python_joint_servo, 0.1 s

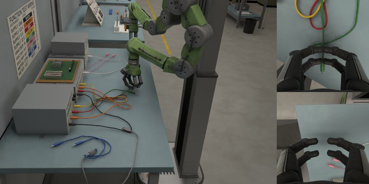R joints 63 -19 61 64 130 135 -25, 253 -545 86, 0 0 -100, -2 100 0, 21, tips 19 -18 130, 18 18 131, -18 18 131, -18 -18 130. L joints -37 -36 38 101 132 129 -57, 279 52 24, 1 2 -100, 67 -74 -1, 0, tips 18 6 129, 18 -4 129, -18 -8 131, -18 8 131. Torso joints 810. Base. Camera 354 1445 781, -7 -87 -49, -100 5 5
right.servo_j([1.108, -0.334, 1.072, 1.115, 2.262, 2.354, -0.433])
right.gripper.move(0.021)
right.move_thumb(0.019, -0.018, 0.130)
right.move_index(0.018, 0.018, 0.131)
right.move_middle(-0.018, 0.018, 0.131)
right.move_ring(-0.018, -0.018, 0.130)
left.servo_j([-0.653, -0.635, 0.658, 1.770, 2.312, 2.250, -0.995])
left.gripper.move(0.000)
left.move_thumb(0.018, 0.006, 0.129)
left.move_index(0.018, -0.004, 0.129)
left.move_middle(-0.018, -0.008, 0.131)
left.move_ring(-0.018, 0.008, 0.131)
torso.move(0.810)
base.move(0.000, 0.000, 0.000)

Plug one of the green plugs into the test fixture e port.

right.move_index(0.018, 0.019, 0.131)
right.move_middle(-0.018, 0.019, 0.131)
right.move_ring(-0.018, -0.019, 0.131)
left.servo_j([-0.635, -0.636, 0.668, 1.768, 2.321, 2.268, -1.020])
left.move_thumb(0.018, -0.006, 0.121)
left.move_index(0.018, 0.014, 0.116)
left.move_middle(-0.018, 0.013, 0.116)
left.move_ring(-0.018, -0.014, 0.115)
